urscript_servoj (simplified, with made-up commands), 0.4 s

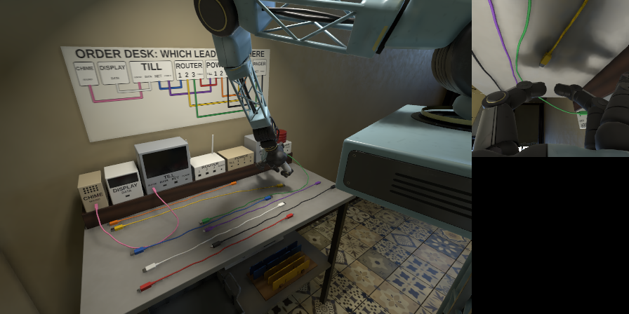R joints -19 71 -36 112 61 5 -50, 608 -254 875, 2 -49 -87, 100 -7 6, 13, tips 0 -19 158, 30 125 157, 0 17 160, -30 125 157. Torso joints 734. Base. Camera 67 530 1366, 68 -62 -40, -68 -73 -2
servoj([-0.3238, 1.2459, -0.6239, 1.9490, 1.0591, 0.0864, -0.8797])
rq_move(234)
set_thumb([0.000, -0.019, 0.158])
set_index([0.030, 0.125, 0.157])
set_middle([0.000, 0.017, 0.160])
set_ring([-0.030, 0.125, 0.157])
set_torso([0.734])
set_base([0.000, 0.000, 0.0000])

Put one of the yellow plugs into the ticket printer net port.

servoj([-0.4291, 1.3544, -0.7482, 1.9004, 1.1204, 0.2598, -0.7405])
rq_move(224)
set_thumb([0.000, -0.022, 0.158])
set_index([0.030, 0.125, 0.156])
set_middle([0.000, 0.019, 0.160])
set_ring([-0.030, 0.124, 0.156])
set_base([0.000, 0.000, 0.0002])
